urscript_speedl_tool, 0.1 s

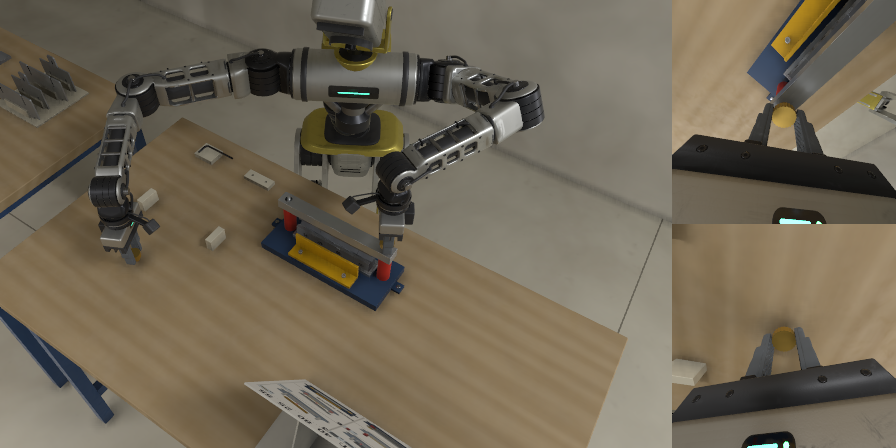R -454 1088 810, 0 100 0, -13 0 -99, 30. L 123 973 760, 0 100 0, 6 0 100, 30. Base. Camera 1119, 1 77 64, 100 -1 0

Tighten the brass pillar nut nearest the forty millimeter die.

speedl(in_tool([0.032, -0.017, -0.130, -0.01, 0.00, -0.26]), a=5) # right
rq_move(209) # right
speedl(in_tool([0.000, 0.000, 0.000, 0.00, 0.00, 0.00]), a=5) # left
rq_move(254) # left
set_base([0.000, 0.000, 0.00])
